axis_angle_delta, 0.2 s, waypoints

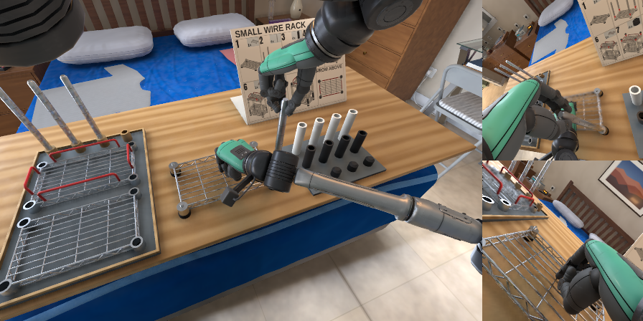R 523 99 233, 28 28 -92, 64 66 40, 0, tips 21 44 80, 17 51 125, 6 44 74, -10 40 66, -22 38 60. L 513 -35 445, -1 1 -100, -63 -78 0, 7, tips 14 -35 125, 25 -58 126, 6 -55 125, -10 -40 63, -21 -39 56. Base. Head 6 39. Camera 141 7 685, 68 8 -73, 10 -100 -1

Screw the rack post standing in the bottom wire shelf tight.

right position: 0.1 -0.2 -1.6; rotation: -0.76 0.62 -0.16 1.7; thumb: 0.0 0.0 0.0; index: 0.0 -0.1 -0.1; middle: 0.0 0.0 0.0; ring: 0.0 0.0 0.0; little: 0.0 0.0 0.0
left position: 0.3 0.2 -0.1; rotation: 0.00 0.02 -1.00 28.5; gripper: 0.0; thumb: 0.2 -1.7 -0.5; index: -0.2 0.8 -0.3; middle: 0.1 0.5 -0.3; ring: 0.0 0.0 -0.2; little: 0.1 0.0 -0.2
base: 0.0 0.0 0.0
